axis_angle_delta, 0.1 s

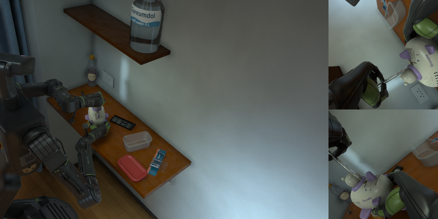R 463 19 81, 44 88 -19, 89 -45 -1, 73, tips 15 3 125, 21 93 125, 4 90 125, -12 85 121, -28 104 102. L 479 38 248, 73 66 -21, -65 75 9, 0, tips 18 -37 106, 19 -55 107, 7 -45 62, -10 -44 55, -22 -42 50. Base. Camera -292 -1062 1271, 61 49 -62, 71 -70 14

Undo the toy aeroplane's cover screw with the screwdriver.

right position: 0.0 0.0 0.0; rotation: -0.65 -0.75 0.14 0.2; gripper: 5.8; thumb: 0.3 5.4 -1.3; index: -0.1 -3.7 -0.4; middle: 0.1 -1.9 -0.3; ring: 0.0 0.0 0.0; little: 0.0 0.1 -0.1
left position: 0.1 0.0 -0.1; gripper: 0.0; thumb: 0.2 -1.1 -0.4; index: 0.4 1.6 -1.3; middle: 0.0 0.0 0.0; ring: 0.0 0.0 0.0; little: 0.0 0.0 0.0
base: 0.0 0.0 0.0
